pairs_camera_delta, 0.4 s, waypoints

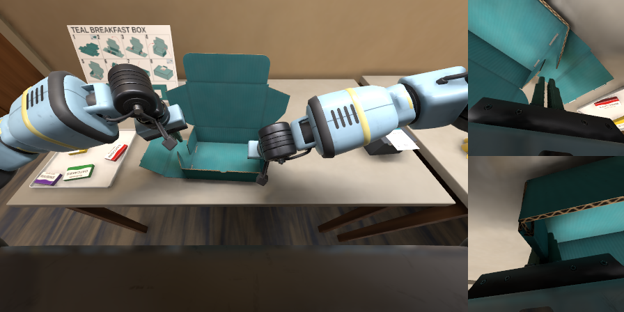R 98 -2 544, 3 13 99, -100 -4 3, 9. L -178 -53 487, 4 31 95, -94 33 -7, 7. Base. Head 0 55. Camera 481, 0 -57 -82

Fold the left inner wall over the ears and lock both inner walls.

R: position x=+0 y=+1 z=+1 rotation rx=-0.4 ry=-0.1 rz=-0.3 grip=-9 | L: position x=-18 y=-3 z=+2 rotation rx=-7.4 ry=-2.9 rz=-15.7 grip=+37
